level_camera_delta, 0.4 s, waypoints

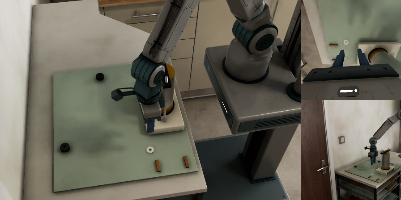R -4 931 701, 0 100 1, -24 0 97, 39. Base. Camera 1059, 0 76 65, 100 0 0

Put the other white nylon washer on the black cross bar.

R505559478500500500500 B500500500
